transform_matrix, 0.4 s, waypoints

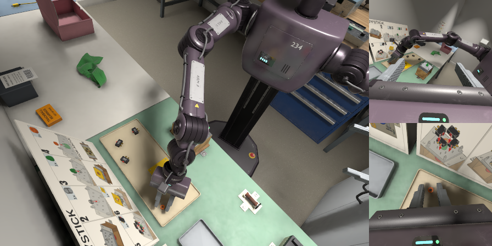R 741 -44 38, 45 12 -89, 26 -97 0, 26. L 432 286 344, 20 -98 -7, -94 -21 28, 110. Base. Camera 927 40 756, -55 -24 -80, -56 81 15
right matrix: 0.854 0.262 0.450 0.741 0.233 -0.965 0.120 -0.044 0.465 0.002 -0.885 0.038; gripper: 0.026
left matrix: 0.291 -0.935 0.202 0.432 -0.008 -0.213 -0.977 0.286 0.957 0.283 -0.069 0.344; gripper: 0.110
base: 0.000 0.000 0.000

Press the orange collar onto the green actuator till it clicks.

right matrix: 0.854 0.262 0.450 0.741 0.233 -0.965 0.119 -0.043 0.465 0.003 -0.885 0.020; gripper: 0.000
left matrix: 0.291 -0.935 0.202 0.432 -0.009 -0.213 -0.977 0.286 0.957 0.282 -0.070 0.344
